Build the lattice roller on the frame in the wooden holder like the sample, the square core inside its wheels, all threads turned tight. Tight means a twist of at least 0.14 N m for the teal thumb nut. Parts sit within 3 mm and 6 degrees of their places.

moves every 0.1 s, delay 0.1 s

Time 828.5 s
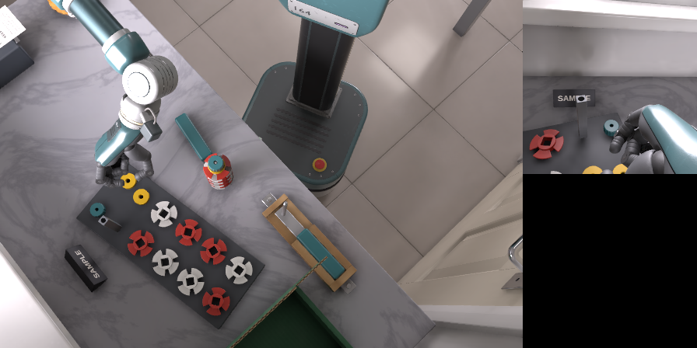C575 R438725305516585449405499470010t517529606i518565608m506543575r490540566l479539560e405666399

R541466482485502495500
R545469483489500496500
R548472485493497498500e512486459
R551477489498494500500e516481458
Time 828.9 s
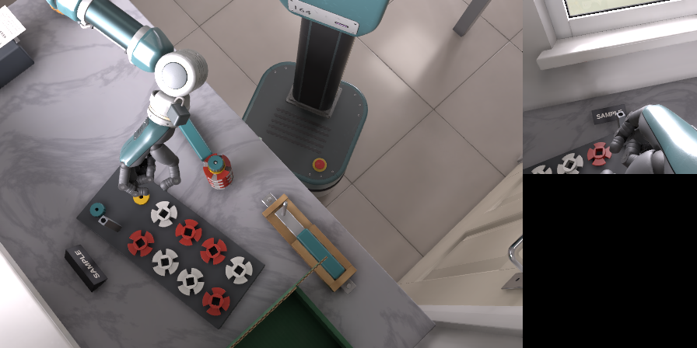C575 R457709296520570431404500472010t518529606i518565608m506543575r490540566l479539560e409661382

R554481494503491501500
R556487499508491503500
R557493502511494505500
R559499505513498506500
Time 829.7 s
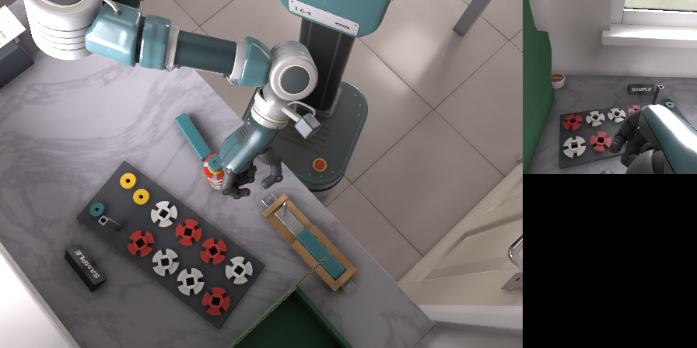C575 R502705298517587454407499464010t518529606i518565608m506543575r490540566l479539560e443643341

R520508505506504502500
R508505503
R503502501501500500500
hold
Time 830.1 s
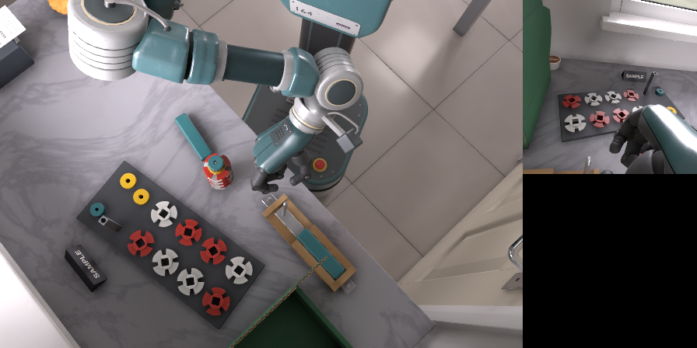C575 R508708299512591460405499469010t518529606i518565608m506543575r490540566l479539560e450643336

hold
R495495499498500499500t499494501i499506500
R486490498495500498500t499491501i499509500
R472488496491500497500t499492501i499508500e473484526
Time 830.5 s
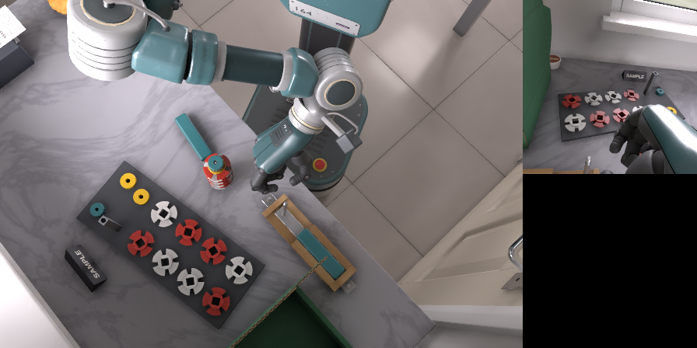C575 R507707299513590458405499468014t517526607i517568608m506543575r490540566l479539560e447642339

R460490494487499496500t499496500e462486537
R450493493485497495500t500499499e448500547
R445496493486494495500e439521555
R443499494488492495500e439531565
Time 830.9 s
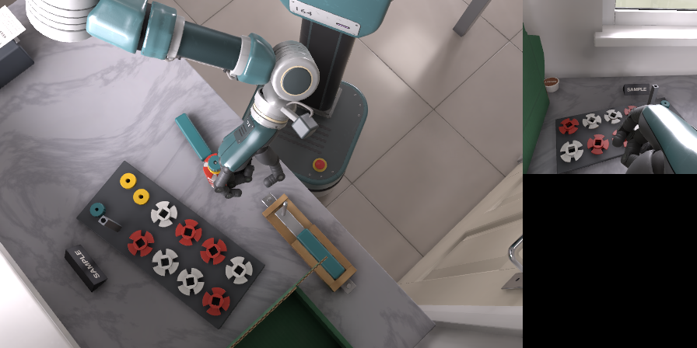C575 R490703295520580443406499466023t516520606i517574608m506543575r490540566l479539560e427642357

R443502497490492496500e446533573
R445507502492494498500e459531572
R447512506e471527566
R450518511500504501500
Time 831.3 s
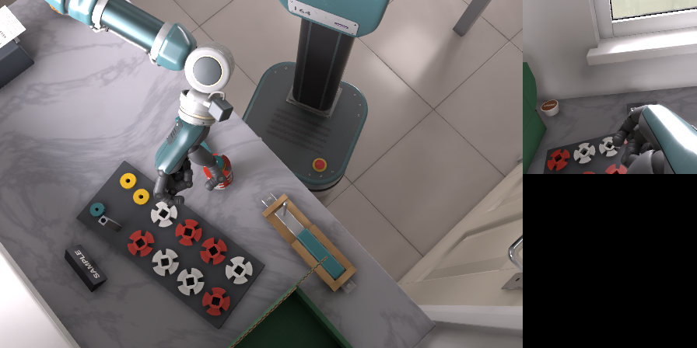C575 R469704294530572437410499457023t517520606i517574608m506543575r490540566l479539560e412651379

R453522515503510502500
R458526520507511503500
R461529524511510505500
R464530526514506506500
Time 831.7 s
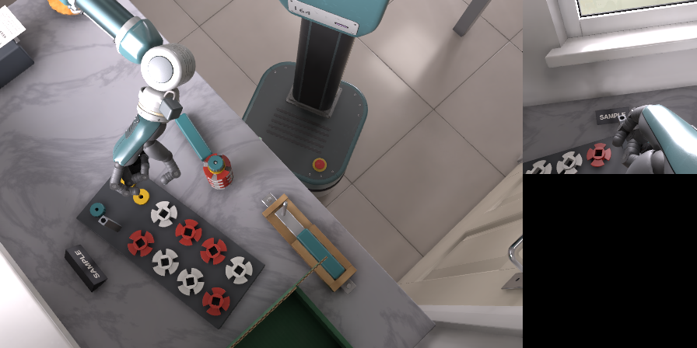C575 R446714301521576438406499467023t517520606i517574608m506543575r490540566l479539560e406661399

R467532525516502506500
R475533519515500505500
R483533512512499504500e498512506
R492527504507499503500e499511497
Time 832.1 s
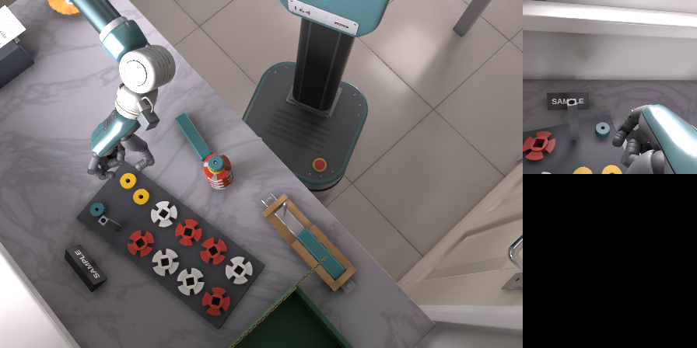C575 R433728311513588455405498469023t517520606i517574608m506543575r490540566l479539560e405666405

R498519500503499502500e499508496
R502509498501500501500
hold
hold
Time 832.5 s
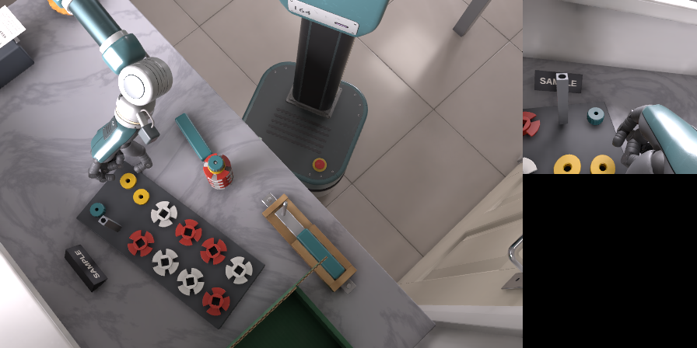C575 R432736311511591460405498468023t517520606i517574608m506543575r490540566l479539560e405667402

hold
R502504498
R503509495
R504511494
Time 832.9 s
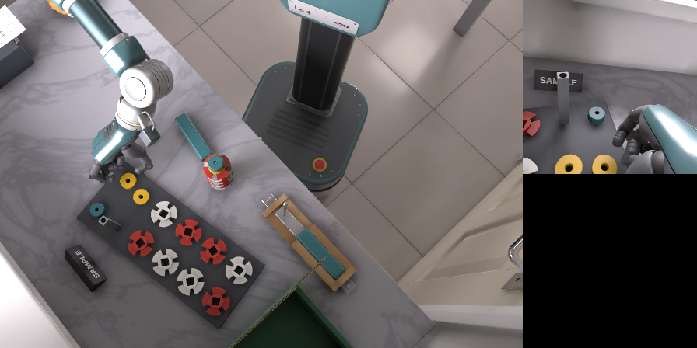C575 R432737310511591459405498469023t517520606i517574608m506543575r490540566l479539560e405668401

R504510496
R502507499
R501504500
R501502501
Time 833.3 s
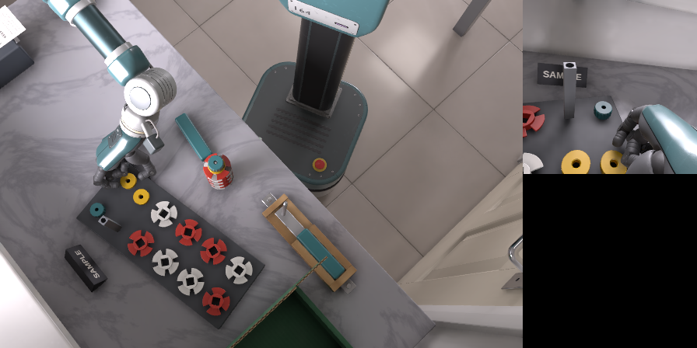C575 R432741309511591459405498469023t517520606i517574608m506543575r490540566l479539560e405669398

hold
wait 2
R501500500
R501501500
hold
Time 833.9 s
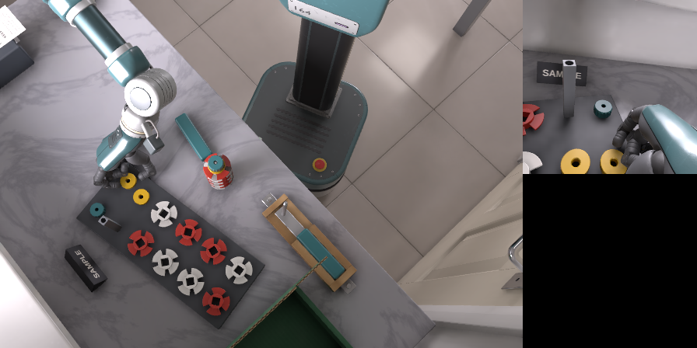C575 R432741309511591459405498469023t517520606i517574608m506543575r490540566l479539560e405669398

hold
R502500501
hold
hold
hold
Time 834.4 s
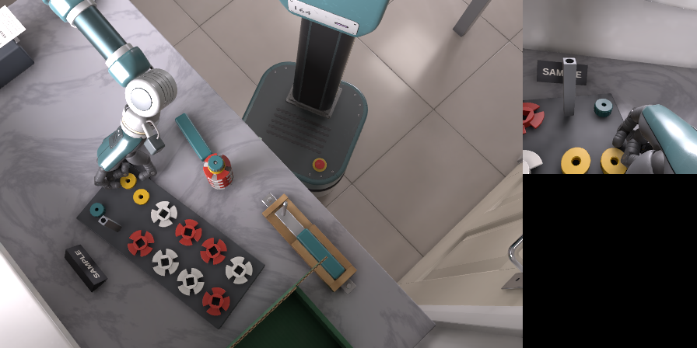C575 R432742309511591459405498469023t517520606i517574608m506543575r490540566l479539560e405669398

R501500500
hold
R501501500
hold
R501501501
R501501501
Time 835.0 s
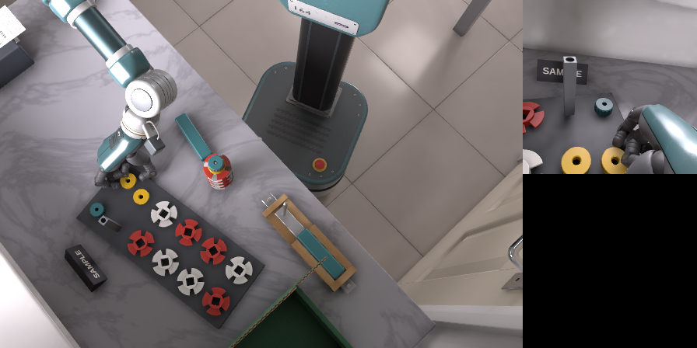C575 R432742309511591459405498469023t517520606i517574608m506543575r490540566l479539560e405670398

hold
R501501500
hold
R501501501
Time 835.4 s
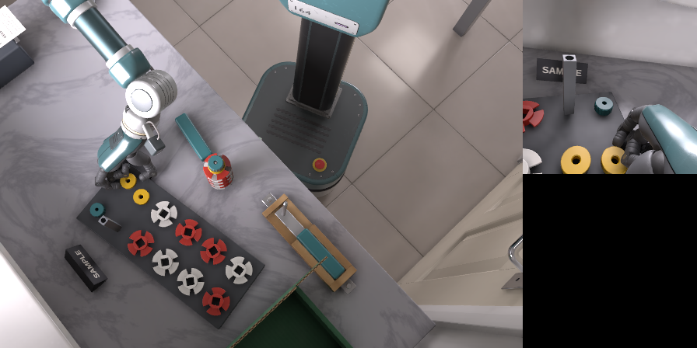C575 R432743309511591459405498469023t517520606i517574608m506543575r490540566l479539560e405670397

R501501501
hold
R501499500
Rt499499501
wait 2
R502500501
hold
R501500501t500503500i500495500
R500500501t501509500
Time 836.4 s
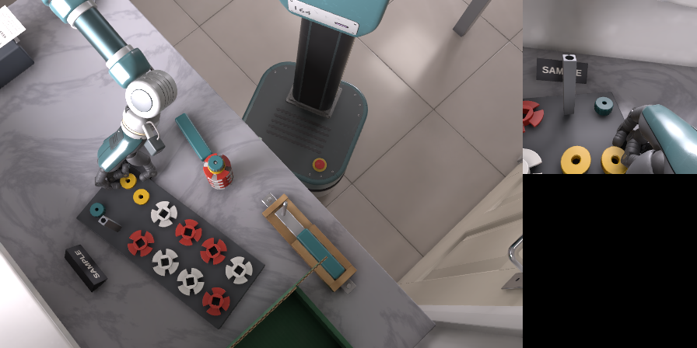C575 R432743309511591459405498469023t517520607i517574608m506543575r490540566l479539560e405670398

R499500501i501495500
R499500500t500503500i501495500
Rt499496500i500499500
Rt499498499i500497499m500500499r500500499l500500499
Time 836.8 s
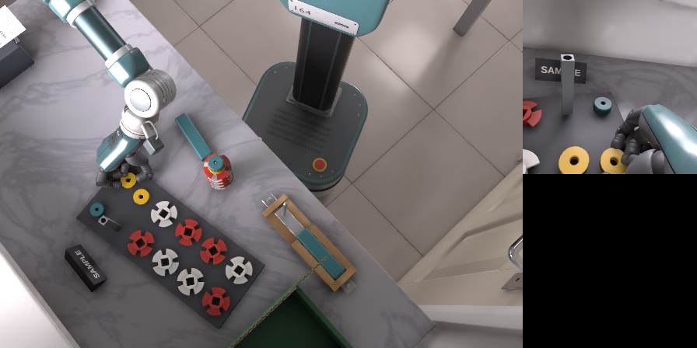C575 R432743309511591459405498469015t518526607i517568608m506543575r490540566l479539560e405670398

Rt499502499i500496498m500500497r500500497l500500497
Rt500504499i501495498
Rt500504499m500500497r500500497l501500497
Rt501505499i501494499m500500497r500500497l501501497
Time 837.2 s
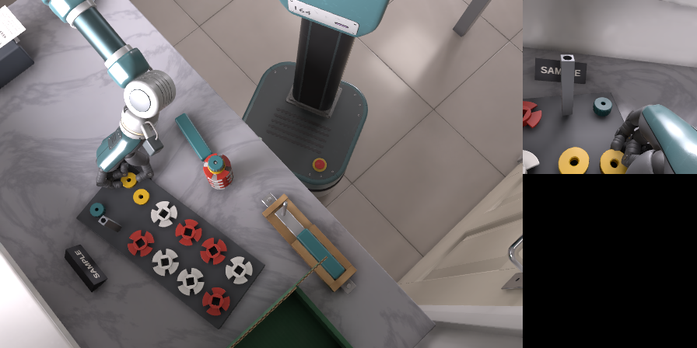C575 R432743309511591460405498469015t517525606i517567607m506543572r490540563l479539557e405670398

Rt500503499i500496499m500500497
Rt500502499i500497499m500500497r500500497l500501498
Rm500500497r500501498
R501496501m500501498
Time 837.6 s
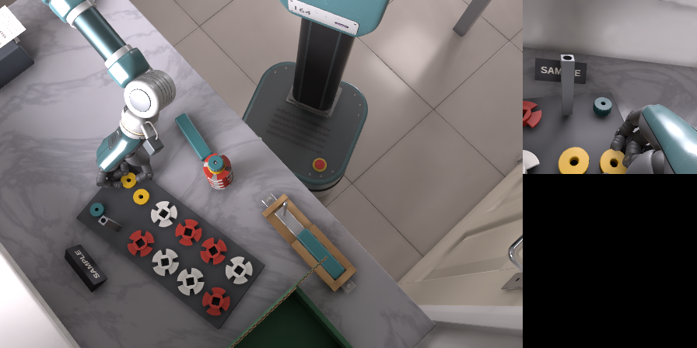C575 R432743309511591459405498469014t518526606i517567608m506543568r490540560l479540554e405670398

R501488500i501496499r500502499
R505478498498500499500
R512468493493501498500
R520462489489502497500
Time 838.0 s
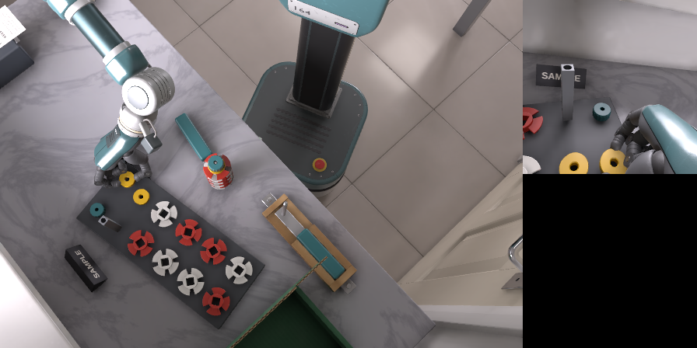C575 R432739308512590459405498469014t518526606i517567608m506544566r490542559l479540554e405669399

R528460484485502496500
R534461482483502495500e503492482
R538463482483502495500
R541466483486501496500
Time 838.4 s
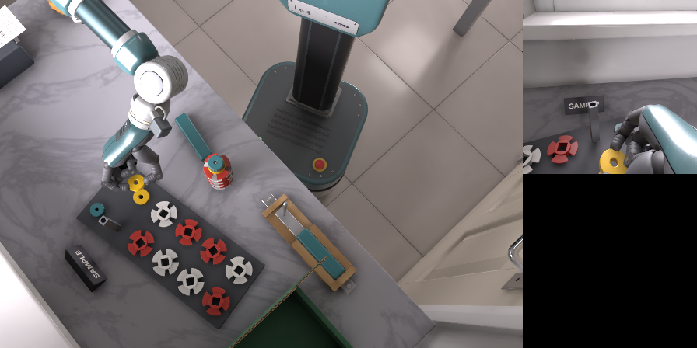C575 R442722302515580442404497472014t518526606i518567608m506544566r490542559l479540554e405666395

R544469484490498497500
R548473487494495498500e512485463
R551477492499492500500r500500501
R554483496504491502500
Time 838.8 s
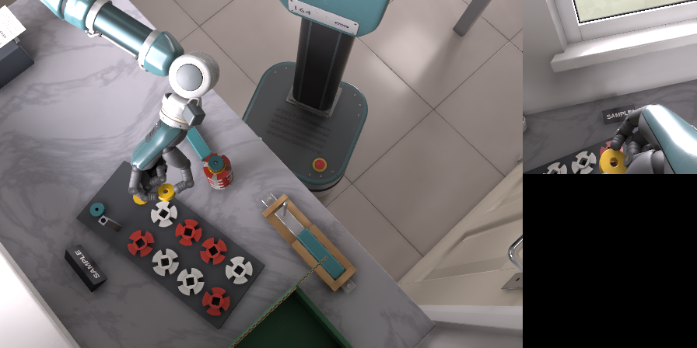C575 R463708294521569431405498469014t518526606i518567608m506544566r490542559l479540554e411659376

R556490499509492503500
R558496502512495504500i500495498r500500499
R558501505514500506500t500503499i501494498m500500499l500501499
R556505507515503506500m500500498r500501498e556478443
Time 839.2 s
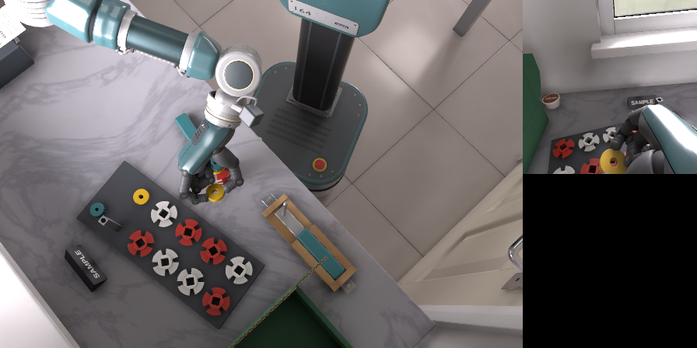C575 R486705295523578442408498460014t518526606i517567608m506544566r490542559l479540554e426651353

R552508508515505506500t499504498i501493497m500500497r500501498l500501498e560471453
R542508508512505505500t500505498e556471467
R529509507508504503500r499501498e541480481
R516507504505503502500m500501499e523492489
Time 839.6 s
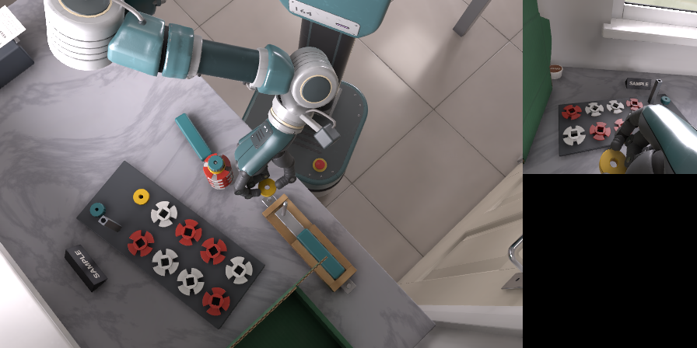C575 R505708298513589457406497466014t518526607i517567608m506544564r490543557l478542552e448641338

R506504502t499504498e508499495
R502501501501500500500t499502499i501496499
Rt499501499m500499501r500499501l501500501
Rm500499503r500499502l501499501
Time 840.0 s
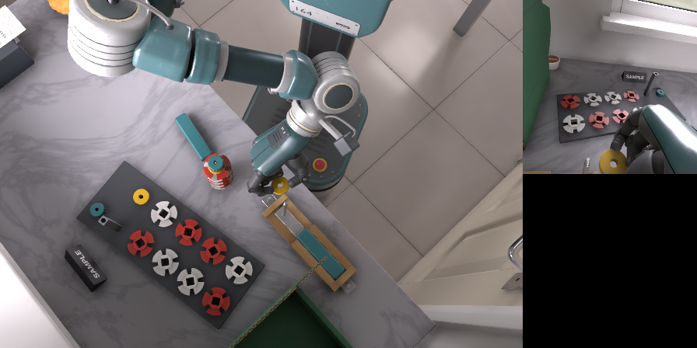C575 R507710299511591460405497468015t517526607i517567608m506545563r489543556l478542551e451641337

R502500498l501499502
R504500493500500499500m500500502r500499502
R506500488500500498500
R506500486500500498500
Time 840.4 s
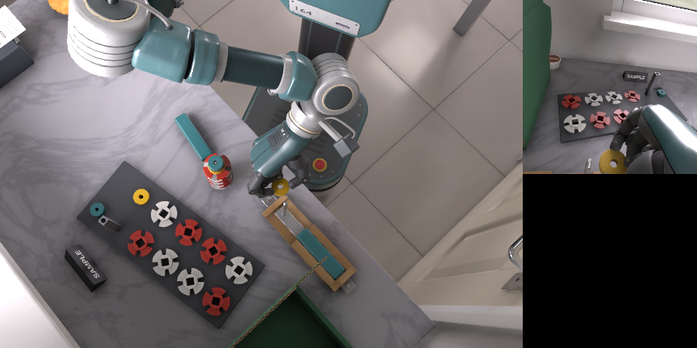C575 R507710298512591460405498468015t517526606i518567608m506544566r490542558l479541553e451641337

R506501488500500498500
R505502491500500498500
R504502495
hold
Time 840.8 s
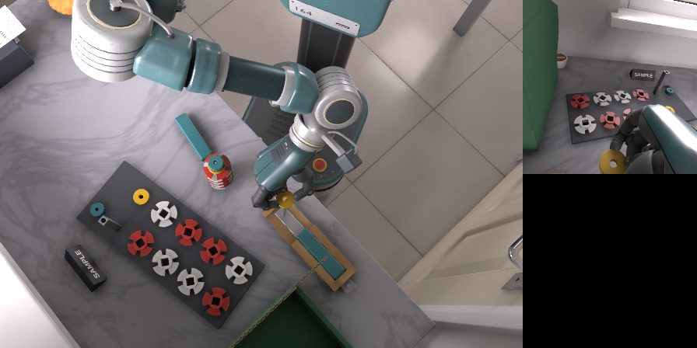C575 R510711293515591460405501468015t517526606i518567608m506544566r490541559l479541553e451642336

R501500500
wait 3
R501500501
R501501501
R501502501
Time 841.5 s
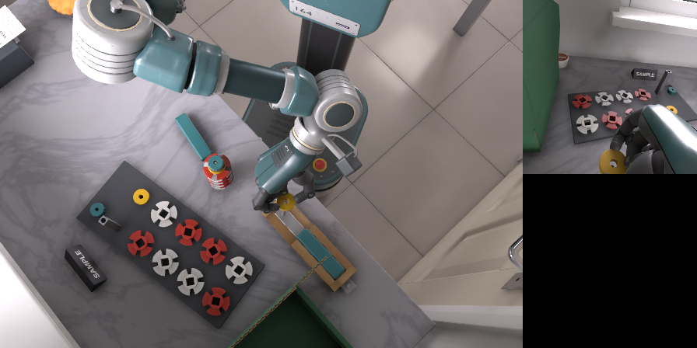C575 R510711292515590460405502468015t517526606i518567608m506544566r490541559l479541553e451643335

R501503501
R501503501
R501503501
R502504501
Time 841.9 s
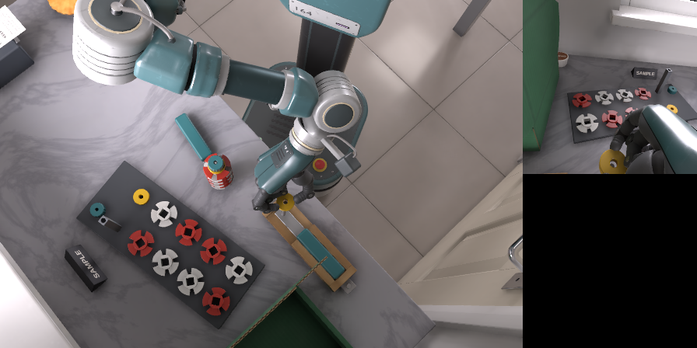C575 R510712292515590460405502468015t517526606i518567608m506544566r490541559l479541553e451643335

R502505501
R501506500
R501506500
R501505500
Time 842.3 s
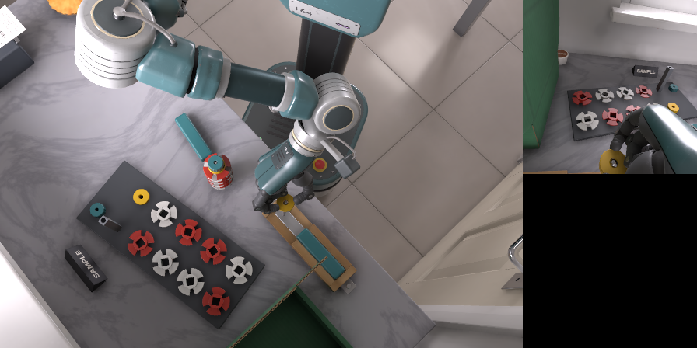C575 R510715292515590460405502468015t517526606i518567608m506544566r490541559l479541553e452645334

R502504501
hold
R501501501
hold
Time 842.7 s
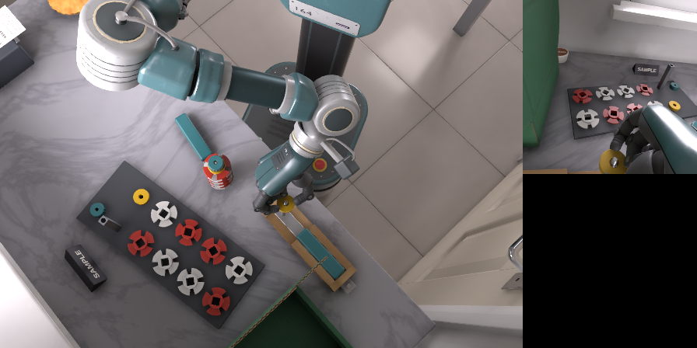C575 R510716292515590460405502468015t517526607i518567608m506544566r490541559l479541553e452646334

hold
R501512501
R501525501
R502537501
R502542501
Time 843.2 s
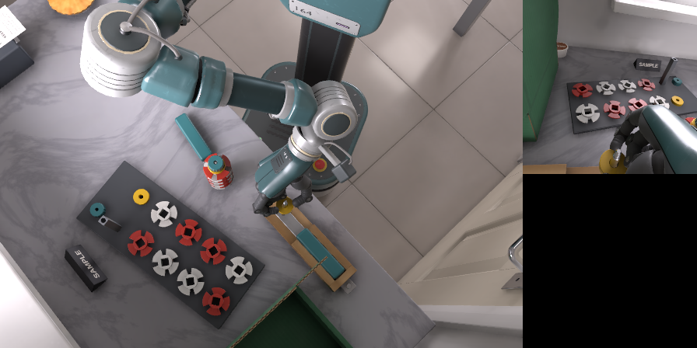C575 R510723292515590460405502468015t517526607i518567608m506544566r490541559l479541553e453649332

R501541501
R501534501
R501522501t500502499m500500501
R501513501
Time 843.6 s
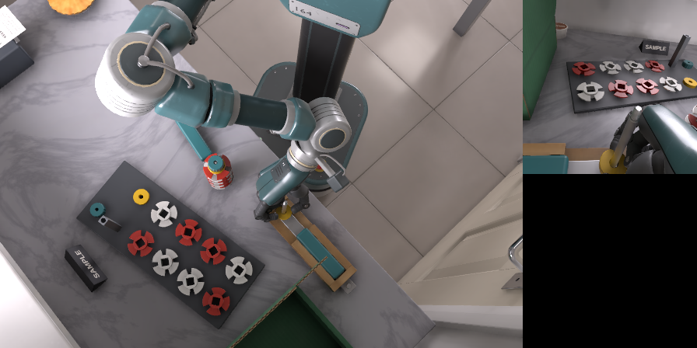C575 R510739292515590460405502468015t517526607i518567608m506544566r490541559l479541553e455659329

hold
R501502501
hold
hold
R501499500500499500500t500501499i500497499
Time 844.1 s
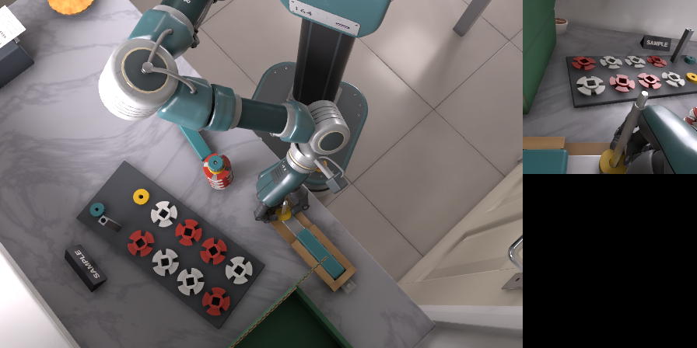C575 R510741292515590460405502468014t517526607i518567608m506544567r490541559l479541553e456661328

Rt500501500i500499500
Rt500499500i500501500
R501498501t500498500i500501500
R501492501t500497500i500502500
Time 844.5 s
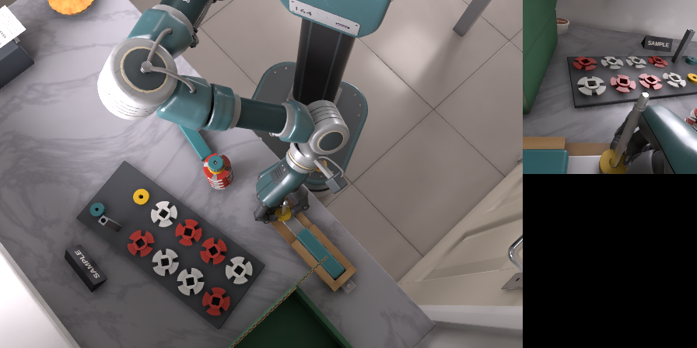C575 R510741292516590460406502467016t518525607i517568609m506544567r490541559l479541553e455661328

R501483502i500502500
R500470503499501500500i500503500m500500501r500500501l500500501
R498460505498501500500m500499504r500500502l500499502
R496453509495501498500t499500499i499501499m500499505l500499504
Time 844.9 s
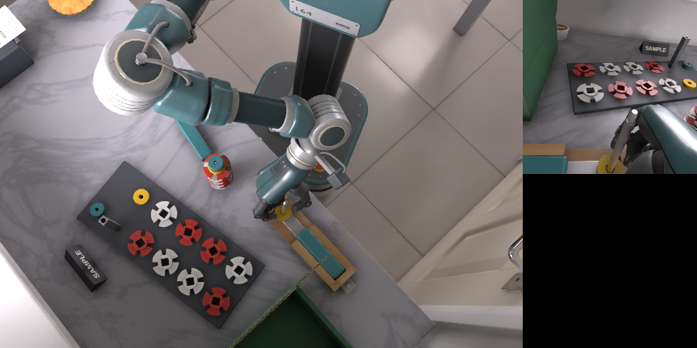C575 R510734293515590459405502468019t518523607i517570609m506544567r490541559l479541554e454657329

R492451512491500497500m500500505r500500502l501499504
R485454512487500496500r500500502l501499504
R478460511486500496500m500500502r500500502l500500502
R470469506488498496500r500500502l500500501
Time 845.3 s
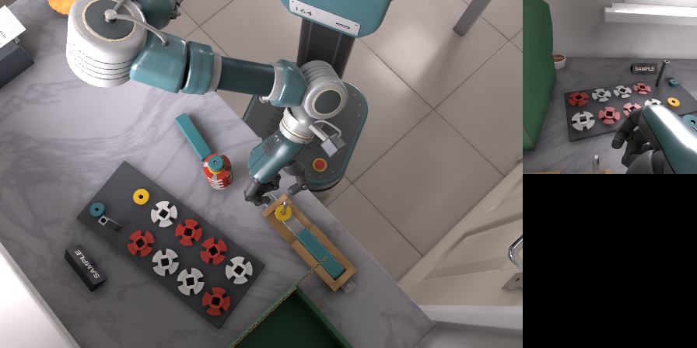C575 R505712297519583447405501468020t517523606i517571608m506544573r490541563l479539559e443644340

R463477500491496497500r500500502e455491544
R455486495494494498500e450499553
R450493493496493499500e448508561
R447500495498492500500r500499501e452517565
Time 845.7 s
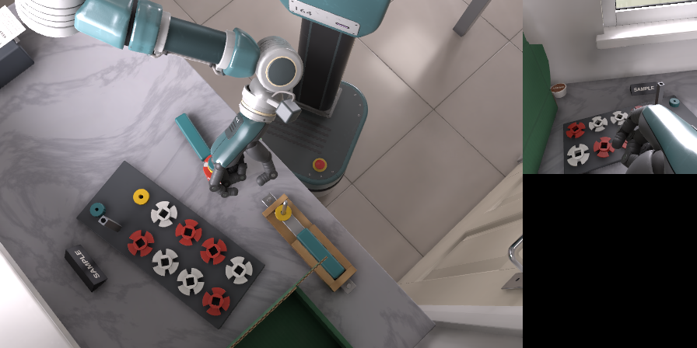C575 R488704296526575439408501462019t517523606i517571608m506543574r490541565l478539559e423643361

R447505498498492500500e458522568
R448510500499491500500r500499501e466525568
R449514502499491500500
R450517503499491500500
